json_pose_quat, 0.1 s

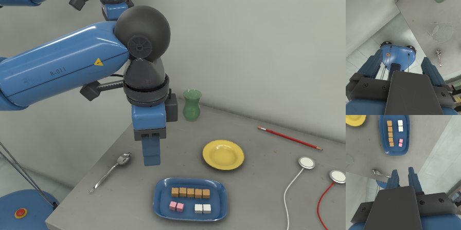R 508 -383 183, 1 0 -100, -23 -97 0, 25. L 532 -14 209, 0 0 -100, 0 -100 0, 94. Camera 408 -773 589, 26 73 -63, 94 -34 0
{"right": {"position": [0.508, -0.383, 0.183], "rotation": [0.002, 0.993, -0.118, 0.005], "gripper": 0.025}, "left": {"position": [0.532, -0.014, 0.209], "rotation": [0.000, -1.000, 0.000, 0.000], "gripper": 0.094}}

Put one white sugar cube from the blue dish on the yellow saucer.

{"right": {"position": [0.554, -0.399, 0.192], "rotation": [0.001, 0.987, -0.161, 0.000]}}
